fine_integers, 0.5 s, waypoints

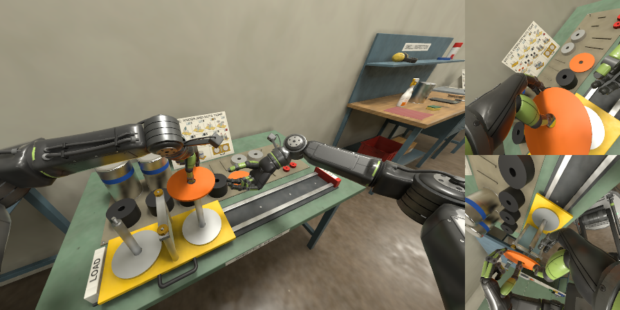R 487 5 279, -26 96 8, -1 8 -100, 36, tips 15 21 124, 24 72 125, 6 72 125, -10 40 66, -21 39 59. L 499 129 288, 4 1 -100, -100 -7 -4, 52, tips 14 -13 124, 24 -80 125, 6 -80 125, -10 -43 56, -22 -42 51. Base. Head 0 34. Camera 112 0 621, 82 0 -57, 0 -100 0
48670,459,27944,-14806,-2045,2032,3628,1537,2111,12388,2396,7232,12539,600,7247,12503,-968,3998,6587,-2145,3926,5938,49908,12942,28770,-22718,21237,-386,5205,1412,-1309,12429,2390,-8023,12537,552,-8006,12538,-1020,-4257,5553,-2181,-4152,5092,0,0,0,13,5999

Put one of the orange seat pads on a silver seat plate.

48492,620,28030,-14819,-2063,2031,3656,1547,2088,12390,2395,7251,12542,597,7265,12508,-977,4005,6523,-2125,3928,5946,49725,13112,28879,-22723,21232,-390,3743,1556,-4000,11936,2249,-6743,12337,620,-6601,12218,-1057,-4210,5600,-2136,-4150,5094,32,-35,-3,29,6003
